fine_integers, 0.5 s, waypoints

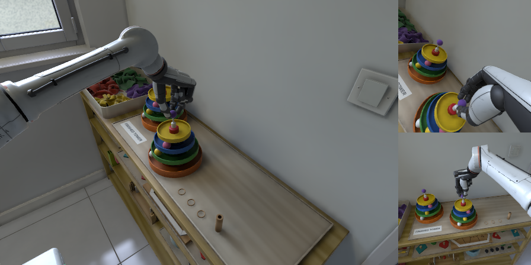R 666 181 231, 0 0 -100, 94 33 0, 16, tips 22 47 176, 34 82 178, 9 86 178, -14 61 80, -31 59 72. Base. Camera 315 -412 663, 50 62 -61, 79 -61 2
66599,18091,23133,18149,25616,45,1554,2195,4747,17636,3418,8235,17786,919,8626,17776,-1413,6054,7992,-3110,5915,7218,0,0,0

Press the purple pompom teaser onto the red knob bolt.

66476,18033,21801,18157,25624,6,8,2497,8057,16331,3111,6723,17176,802,6921,16974,-1428,6004,8014,-3021,5864,7254,11,1,1
